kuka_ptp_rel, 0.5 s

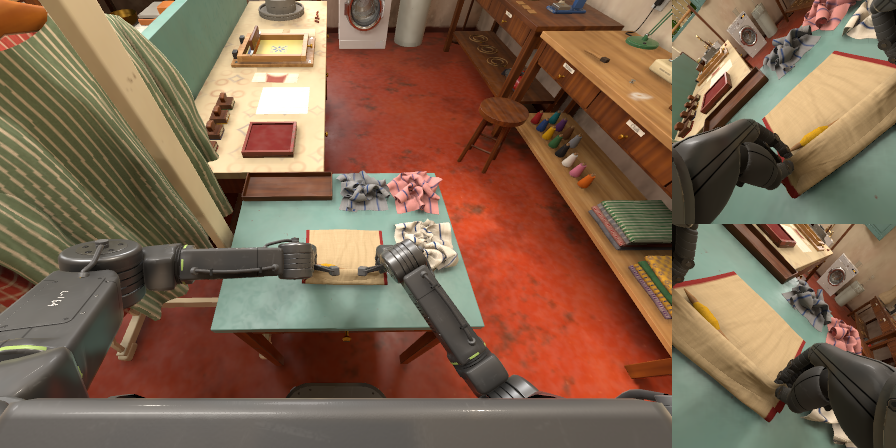R joints 4 15 -28 106 0 -78 31, 437 -121 844, -15 -1 -99, 99 0 -15, 0, tips 12 40 102, 19 46 105, 4 47 105, -9 36 47, -18 35 43. L joints 54 32 -97 103 23 -71 88, 438 68 846, -15 0 -99, -99 0 15, 0, tips 14 -40 101, 19 -49 105, 3 -42 102, -8 -36 47, -18 -35 43. Torso joints 839. Base. Head 0 54. Camera 126 0 1499, 58 0 -81, 0 -100 0

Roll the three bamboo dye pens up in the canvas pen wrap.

R: PTP_REL {A1 1.49, A2 -0.50, A3 0.27, A4 -2.13, A5 1.14, A6 -0.42, A7 -0.71}
R: SET_index({index_x -0.5, index_y -1.3, index_z -0.8})
L: PTP_REL {A1 0.32, A2 -0.61, A3 0.56, A4 -2.12, A5 2.20, A6 1.01, A7 -1.71}
